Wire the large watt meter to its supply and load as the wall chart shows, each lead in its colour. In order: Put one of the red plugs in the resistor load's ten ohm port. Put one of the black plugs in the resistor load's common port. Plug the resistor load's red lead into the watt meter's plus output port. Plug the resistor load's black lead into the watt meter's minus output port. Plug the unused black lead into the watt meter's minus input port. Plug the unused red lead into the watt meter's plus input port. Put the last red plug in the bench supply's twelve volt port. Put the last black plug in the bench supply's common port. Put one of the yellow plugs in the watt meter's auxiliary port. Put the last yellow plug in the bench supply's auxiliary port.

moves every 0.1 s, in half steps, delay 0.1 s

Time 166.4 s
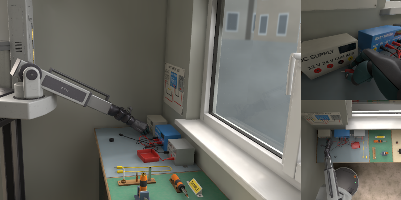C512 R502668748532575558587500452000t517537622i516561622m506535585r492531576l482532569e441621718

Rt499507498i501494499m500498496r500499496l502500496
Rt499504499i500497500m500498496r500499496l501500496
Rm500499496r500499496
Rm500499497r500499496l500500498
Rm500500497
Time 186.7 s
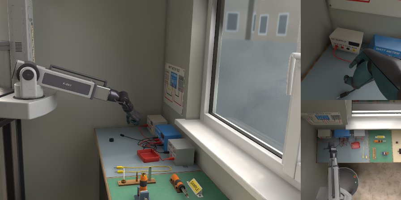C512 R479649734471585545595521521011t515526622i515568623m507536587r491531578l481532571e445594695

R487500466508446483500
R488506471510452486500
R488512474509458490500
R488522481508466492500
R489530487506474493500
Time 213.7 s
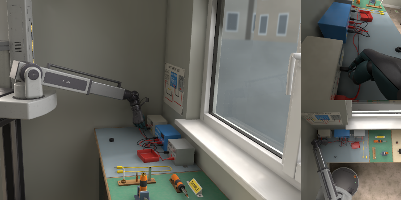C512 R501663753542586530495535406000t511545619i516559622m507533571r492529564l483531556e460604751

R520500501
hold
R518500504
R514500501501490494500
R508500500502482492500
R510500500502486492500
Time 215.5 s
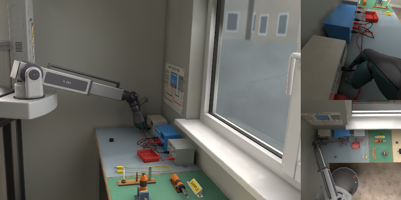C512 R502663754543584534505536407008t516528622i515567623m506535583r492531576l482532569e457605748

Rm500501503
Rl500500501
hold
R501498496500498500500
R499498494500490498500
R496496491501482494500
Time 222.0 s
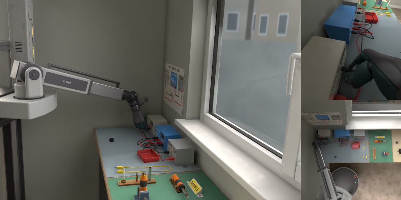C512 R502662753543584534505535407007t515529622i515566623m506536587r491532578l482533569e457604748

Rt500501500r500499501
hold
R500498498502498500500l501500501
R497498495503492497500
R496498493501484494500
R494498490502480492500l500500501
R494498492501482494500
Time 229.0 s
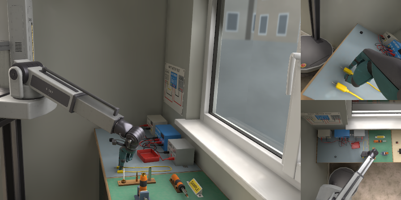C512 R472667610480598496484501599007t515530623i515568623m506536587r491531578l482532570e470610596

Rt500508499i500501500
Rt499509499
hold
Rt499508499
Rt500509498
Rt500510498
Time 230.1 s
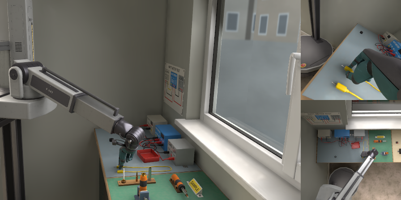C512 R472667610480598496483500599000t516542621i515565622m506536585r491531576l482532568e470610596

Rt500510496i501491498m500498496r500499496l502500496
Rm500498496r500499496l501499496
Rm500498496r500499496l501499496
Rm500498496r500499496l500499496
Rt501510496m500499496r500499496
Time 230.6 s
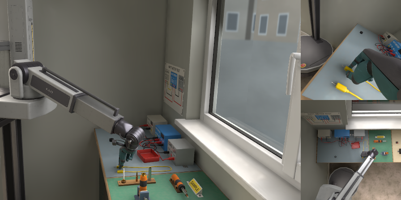C512 R472667610480598496483500599000t516542621i515564622m506535582r492529571l484530561e470610596

Rm500499496r500499496l500500498
Rm500499496r500499496l500501498
Rm501499496r500500496
Rm501499496
R500496500502504500500m500499496r500500497
R500488500502514500500m500499496r500500497
R500484498500526500500m500499496
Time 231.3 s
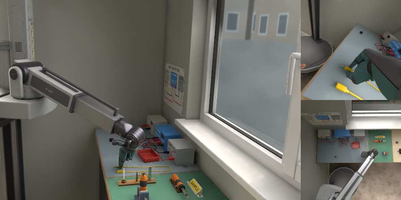C512 R472667610480598497485500599000t516542621i515564622m507534576r492528566l483531557e470610596

R499488498500536500500m500499496r500501498
R498494500500546500500
R498498500500554500500
R498498500500558500500
R498500500500560500500
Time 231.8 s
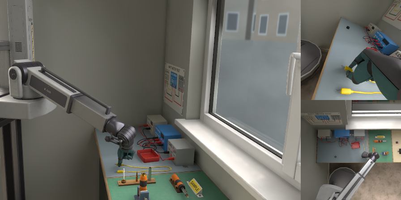C512 R472664610480598506528500596000t516542621i515564622m507533571r492529565l483531557e456607592

R496502499500560498500
R496500499500558498500
R498500500498560500500
R498500500498560500500
R496500501500556498500
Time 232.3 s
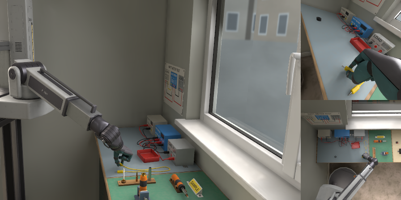C512 R471664610485598515572500570000t516542621i515565622m507533571r492529565l483531557e442607594

R496502501500550498500
R498502500498546500500
R500504500498540500500
R500506502500534500500
R500506502500528500500
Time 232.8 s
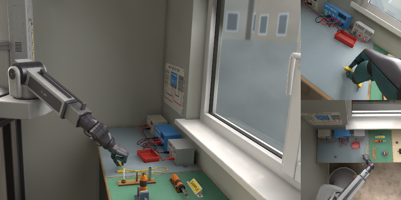C512 R470665611495598521597500526000t515542621i515565622m507533571r492529565l483531557e428606603

R500508500498520500500
R500512500498514500500
R500514500508508500500
R501510496522502503500
R502506492532500505500
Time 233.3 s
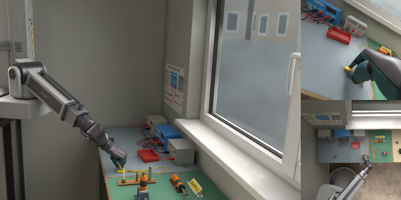C512 R470667611498597523599499511000t515542621i515565622m507533571r492529565l483531557e426608605

R504506493536500504500
R503506495536500504500
R501508494536500504500
R501508496536498504500
R503508497536498504500
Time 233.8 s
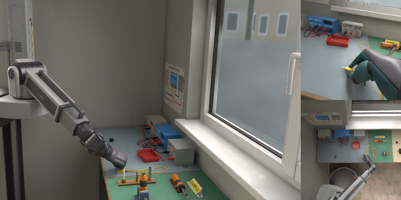C512 R470667610495585553599499511000t515543621i515565622m507533571r492529565l483531557e429615592

R503506497528500503500
hold
hold
hold
R501488502503500503500t502510496i502488497m500500499
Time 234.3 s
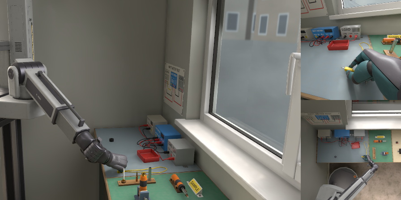C512 R470667610494574567599499511000t516543621i515565622m507533571r492529564l483531557e430621585

R501466502505502503500t502513494i502485496
R502442500508506502500t502514494i502485496r500500498
R501426502510508502500
R503414505512510503500
R503404507512510503500
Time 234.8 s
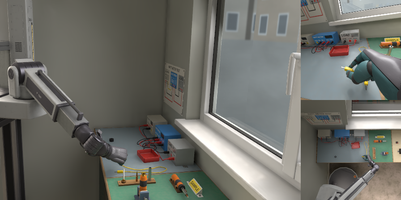C512 R471655610495570571600500507000t516543621i515564622m507533571r492529564l483531557e429612586

R504398509510508502500
R506396510508506502500
R506396510508506502500
R504398509508506500500
R504398509506506499500
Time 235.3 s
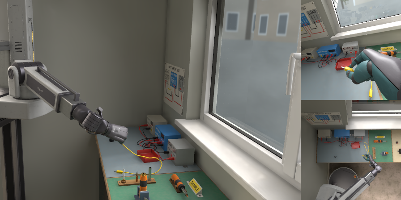C512 R472624613500564577600502499000t516543621i515564622m507533571r492529564l483531557e426586589

R506396510506506499500
R506396510506506499500
R506398510506506499500
R506398510506506499500
R506396510504506499500
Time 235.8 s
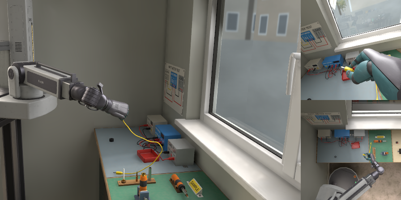C512 R473598616504561579600502493000t516543621i515564622m507533571r492529564l483531557e424569592

R506396510504506499500
R506398510506506499500
R506398510506506499500
R506398510504506499500
R506396510504506499500
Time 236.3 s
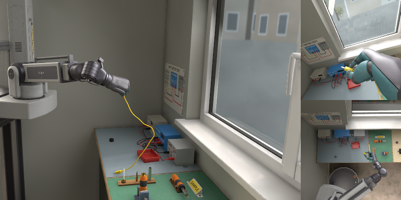C512 R474567619510557581599502487000t516543621i515564622m507533571r492529564l483531557e422542596

R506396510506506499500
R506396510506508499500
R504396509505510497500
R504400507505510497500
R505402505507510497500
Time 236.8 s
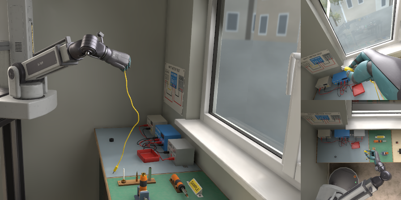C512 R475538622516555582598502479000t516543621i515564622m507533571r492529564l483531557e421520599

R505410503507510497500
R503422503505510497500
R502434500505508497500
R502444500505508497500
R502456499504506499500
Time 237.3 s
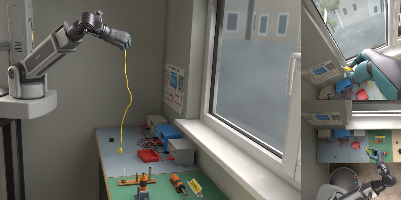C512 R475516623525551583596501471000t516543621i515564622m507533571r492529564l483531557e419505601

R502466499502504499500
R502482499
R502496500502502500500
hold
hold
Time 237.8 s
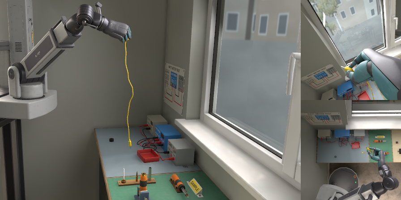C512 R475510623528549583595501468000t516543621i515564622m507533571r492529564l483531557e418502602

hold
hold
R504502499
hold
hold
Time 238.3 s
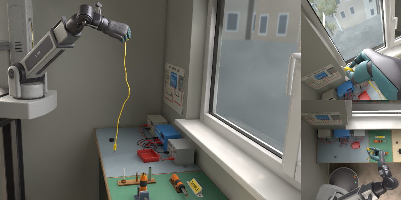C512 R475510623528549583595501468000t516543621i515564622m507533571r492529564l483531557e418502602

hold
R501500521498498501500
R500500543497496503500
R499500566496496507500
R499498580496496509500
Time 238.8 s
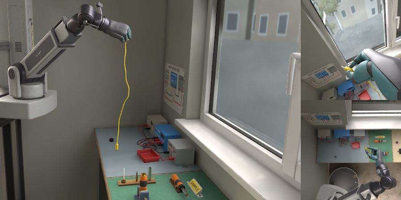C512 R475510627526550582595502469000t516543621i515564622m507533571r492529564l483531557e418501606

R499498592494494509500t503513494i502485496
R496498602494494509500
R496500604494496509500
R495498606494496509500
R495498606494496509500
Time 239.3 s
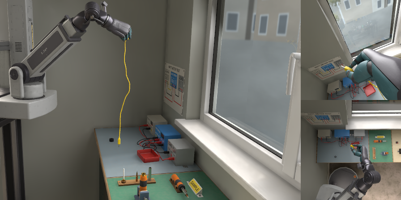C512 R473510654518557580596508473000t517543621i515564622m507533571r492529564l483531557e419498627

R496498604494498507500
R496498604494498507500
R495498606494498507500
R496500604495500505500
R496498604493502504500
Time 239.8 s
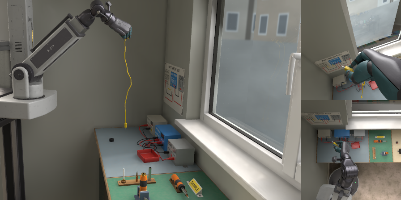C512 R471510684512563577596514474000t517543621i515564622m507533571r492529564l483531557e420494652

R496498604493506504500
R493498605493506503500
R493498605493508503500
R494498603493510503500
R494500603493512503500
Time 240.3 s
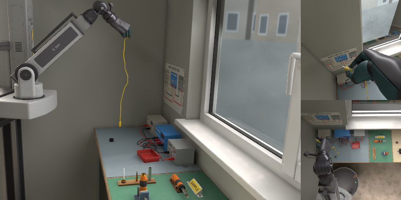C512 R469510717514570570593515467000t517543621i515564622m507533571r492529564l483531557e417490685

R494502603491514502500
R494510603489520504500t501513494
R492522601487528503500
R495548581483536502500
R497574557481542504500
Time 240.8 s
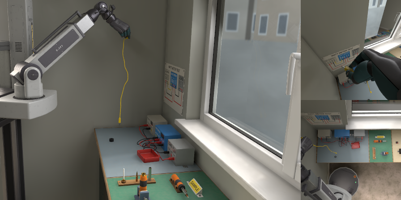C512 R467513743523577560586513450000t517543621i515564622m507533571r492529564l483531557e415489712

R500588518480546506500
R504594482482546508500
R508592457484542508500
R512586441486536509500
R514580433487532509500
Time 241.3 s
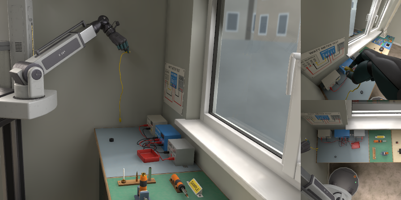C512 R467537745538587532557505418000t517543621i515564622m507533571r492529564l483531557e415506734

R515576428490528508500
R514576425492524506500
R513576427493520504500
R515576429495516505500
R515578429495516505500
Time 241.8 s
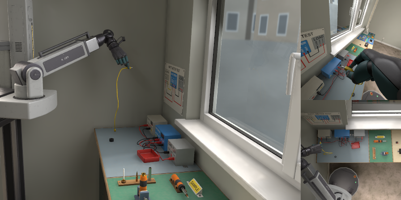C512 R471559726539591514534500406000t517543621i515564622m507533571r492529564l483531557e421524727

R515580429495516503500
R516582434497514503500
R517584438498512501500t500513495i502484496
R518588443498510501500
R520592451498510501500
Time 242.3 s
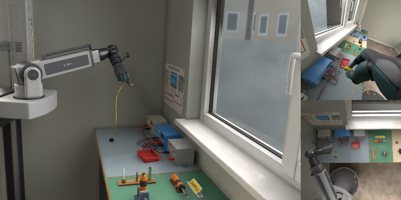C512 R475582707538592506521498402000t516543621i515564622m507533571r492529564l483531557e426543716

R521596464498510500500
R522600478501508496500
R525602491501504496500
R528600505501502494500
R529600517502502492500
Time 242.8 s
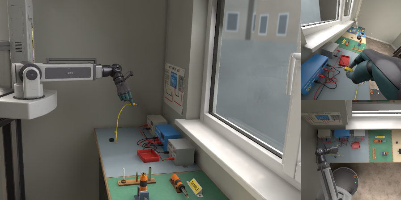C512 R481613699541591502513497401000t516542621i516564622m507533570r492529564l483531557e433570712

R529598525502500492500
R532594530504498491500
R535592533505496489500
R537590535505494487500
R537584534505494489500t501514493i502485496
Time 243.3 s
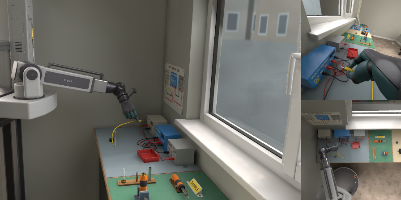C512 R489637706548587504514497401000t516542621i516564622m507533570r492529564l483531557e438590718

R538576530507494489500
R539564526504494491500
R539552519503496495500
R536540515
R533530510
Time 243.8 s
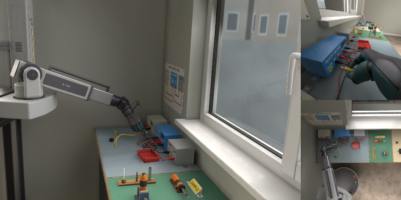C512 R500657715556582510518499402000t515542621i516564622m507533570r492529564l483531557e444609724

R528518505
R522508503
R512502501
hold
hold
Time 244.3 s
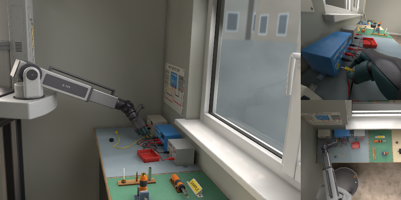C512 R506662717556582510518500402000t515542621i516564622m507533570r492529564l483531557e451613726

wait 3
Rt502514494
R500498498
hold
hold
R500500498
hold
hold
R507500497499498506500
R511500498497496512500
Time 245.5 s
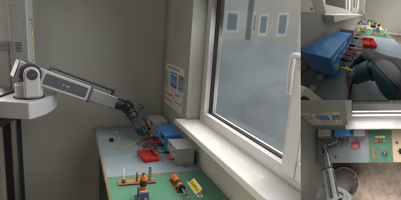C512 R506662717556582510518500402000t516542621i516564622m507533570r492529564l483531557e450613726

R513500499497496514500
R513500499497498514500
R511500498
R510500500
R508498500
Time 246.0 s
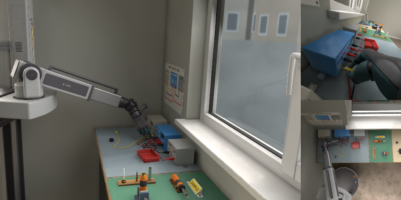C512 R509662717547588509521499402000t516542621i516564622m507533570r492529564l483531557e456611726

R508498500
hold
hold
hold
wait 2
R504502499
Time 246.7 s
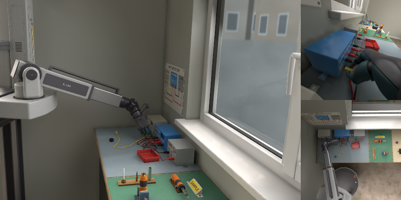C512 R510662717547588510521499402000t516542621i516564622m507533570r492529564l483531557e457611727

R506502499500502500500
R508502500500504500500
R510500502502506500500
R508500502t504514494
hold
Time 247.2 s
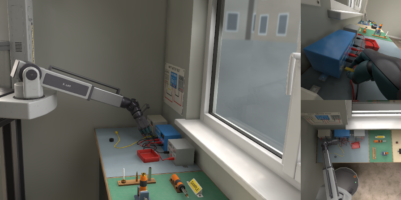C512 R511662717547588508518500402000t514542621i515564622m507533570r492529564l483531557e459611728

hold
R504500501500502500500t504519491i503480494r500501499
R504500501500504500500t507533479i507464484m500500502r499501500l501500502
R505502503500504500500t510543467i511453472m500500501
R505502503500506500500i511453471r499500499l501500501
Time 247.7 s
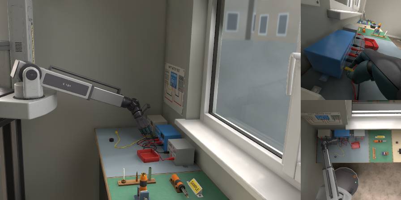C512 R511662718547588507516500401000t515543621i516563622m507533571r492529565l483531557e460611729

R509502504500514500500i511452471m500500499r500500498
R511502505500524500500t509540468i511451470
R513502505500530500500t510538470
R515504506500532500500
R518504504500526500500t511536472i512448469m500499499
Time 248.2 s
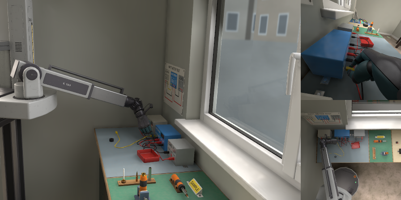C512 R512662719548588499499500400000t513547619i515566622m507533571r492529565l483531557e465612735

R519504505502518500500
R519504507t513534474i512447468
R521504507
R521504507t513535471i511447471
R520504509
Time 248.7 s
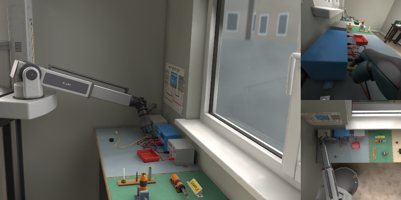C512 R514662720547588492484500401000t510550617i515569623m506533570r492529565l483531557e472612739

R517502508
R515502508
R516502504t514531474i511445470
R514502501
hold
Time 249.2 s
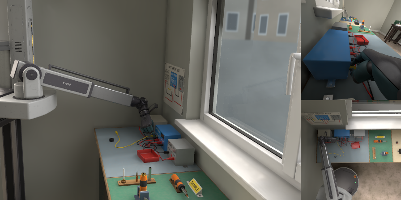C512 R516662720547588492484500401000t509553615i515571623m506533570r492529565l483531557e474612740

R512502503
R508502502
R504502499500494500500
R504502499
hold
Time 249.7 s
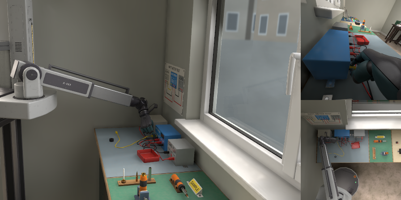C512 R515662720547588493486499401000t509553615i516571623m506533570r492529565l483531557e473612740

hold
Rt507518489i504469491r500500499l501500500
Rt499500500i500501500m499500500r500499500l501500500
Rt500499500m500501500r499500500l500500501
R506502499m501500500r500501500l500500501
Ri500499500m501500500r500501500
